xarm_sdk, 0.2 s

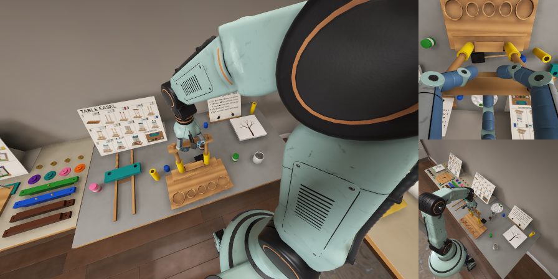R 383 163 1089, 1 -2 -100, 46 89 -1, 39, tips 0 -25 145, 21 10 144, -30 17 147. Base. Head -17 53. Camera 40 188 1562, 58 -18 -79, -30 -96 0
arm.set_servo_cartesian([382.6, 162.7, 1088.6, -179.4, 1.0, 152.6])
arm.set_gripper_position(236)
arm.move_thumb(0.0, -25.4, 144.9)
arm.move_index(21.2, 9.9, 143.9)
arm.move_middle(-29.7, 17.1, 147.1)
base.move(0.0, 0.0, 0.0)
head.move(-17.2, 52.6)

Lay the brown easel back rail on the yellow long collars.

arm.set_servo_cartesian([381.5, 163.0, 1045.9, -179.4, 1.0, 152.7])
arm.set_gripper_position(149)
arm.move_thumb(0.0, -21.8, 143.6)
arm.move_index(17.3, 10.7, 142.9)
arm.move_middle(-15.5, 8.2, 142.7)
head.move(-17.1, 52.6)
